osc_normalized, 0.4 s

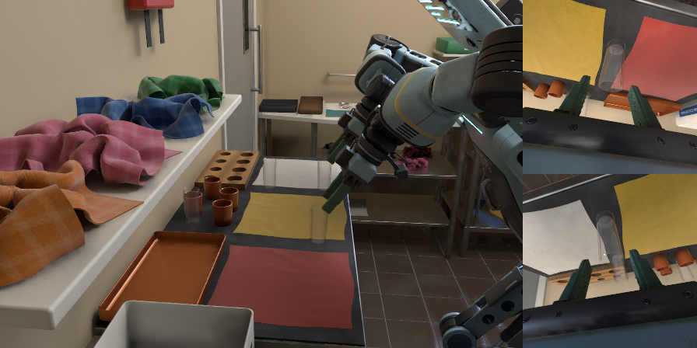R 485 -93 109, 58 -1 -81, 0 100 0, 56. L 488 211 106, 57 0 -82, 0 100 -1, 56. Base. Camera 485 1137 498, 15 -93 -34, -99 -15 -1

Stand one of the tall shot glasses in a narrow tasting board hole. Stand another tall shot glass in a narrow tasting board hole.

[0.128, 0.004, -0.190, 0.009, 0.011, -0.001, -0.02, 0.135, 0.007, -0.177, 0.000, 0.000, 0.000, -0.02, 0.000, 0.000, 0.000]
